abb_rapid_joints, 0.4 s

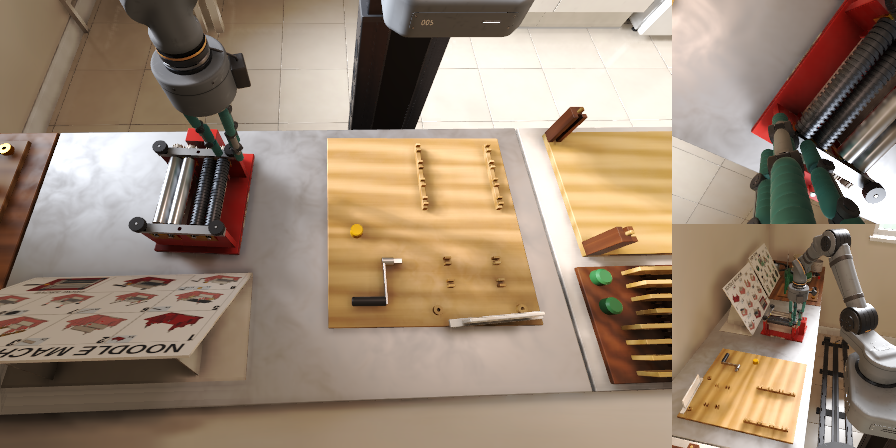R joints 59 -10 34 103 -13 50 -136, 391 -417 119, 0 0 -100, 96 -27 0, 33. Torso joints 766. Base. Camera 763 -239 632, -37 3 -93, 4 100 2
MoveAbsJ [58.7,-10.1,34.4,102.6,-13.0,49.8,-136.1], vmax, fine, tool0;
g_MoveTo 33.4;
Set_torso [766.5];
Set_base [0.0,0.0,0.0];

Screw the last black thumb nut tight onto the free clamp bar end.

MoveAbsJ [59.7,-11.5,34.5,102.4,-13.0,49.9,-145.1], vmax, fine, tool0;
g_MoveTo 19.2;
Set_base [0.0,-0.1,0.0];
